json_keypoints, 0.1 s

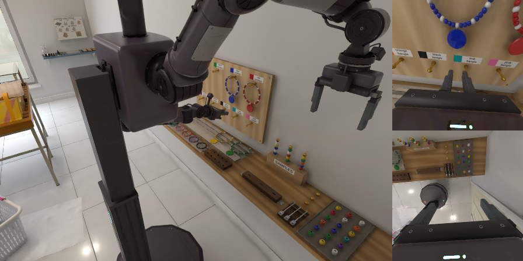R 370 -506 522, 0 0 -100, 0 -100 0, 110. L 585 159 203, 94 4 -34, 4 -100 0, 21. Base. Camera -215 -731 793, 48 71 -51, 82 -57 -2
{"right": {"points": [370.7, -506.4, 641.8, 370.5, -441.1, 521.9, 370.3, -571.1, 521.7]}, "left": {"points": [471.9, 154.0, 243.6, 585.5, 138.5, 202.6, 583.6, 179.8, 202.7]}, "base": [0.0, 0.0, 0.000]}

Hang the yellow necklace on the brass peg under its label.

{"right": {"points": [370.0, -506.1, 642.0, 369.8, -440.9, 522.1, 369.7, -570.9, 521.9]}, "left": {"points": [487.6, 180.4, 224.9, 587.9, 164.7, 157.6, 586.1, 206.0, 158.0]}, "base": [0.1, 0.0, 0.000]}
